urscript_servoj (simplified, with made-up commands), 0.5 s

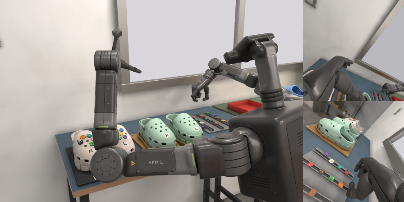R joints 115 41 -83 50 122 -88 -65, 648 -290 105, 1 3 -100, 22 97 3, 20, tips 17 22 106, 17 71 108, 6 44 74, -10 40 66, -22 39 60. L joints 91 47 -14 99 82 -82 76, 565 231 359, 21 -90 -38, -98 -21 -3, 96, tips 15 12 123, 21 -106 124, 4 -106 125, -13 -107 122, -28 -104 102. Torso joints 120. Base. Camera -279 761 509, 76 -58 -27, -61 -79 -3
right: servoj([1.9987, 0.7225, -1.4418, 0.8725, 2.1333, -1.5401, -1.1278])
right: rq_move(201)
right: set_thumb([0.017, 0.022, 0.106])
right: set_index([0.017, 0.071, 0.108])
right: set_middle([0.006, 0.044, 0.074])
right: set_ring([-0.010, 0.040, 0.066])
right: set_little([-0.022, 0.039, 0.060])
left: servoj([1.5920, 0.8232, -0.2505, 1.7248, 1.4344, -1.4316, 1.3296])
left: rq_move(0)
left: set_thumb([0.015, 0.012, 0.123])
left: set_index([0.021, -0.106, 0.124])
left: set_middle([0.004, -0.106, 0.125])
left: set_ring([-0.013, -0.107, 0.122])
left: set_little([-0.028, -0.104, 0.102])
set_torso([0.120])
set_base([0.000, 0.000, 0.0000])

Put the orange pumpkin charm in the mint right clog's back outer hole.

right: servoj([2.0067, 0.7016, -1.4706, 0.8367, 2.1362, -1.5310, -1.1240])
right: set_thumb([0.016, 0.022, 0.106])
right: set_index([0.016, 0.072, 0.107])
right: set_middle([0.006, 0.043, 0.075])
right: set_little([-0.021, 0.039, 0.060])
left: servoj([1.5908, 0.8233, -0.2503, 1.7245, 1.4348, -1.4310, 1.3288])
set_base([0.000, 0.000, 0.0002])
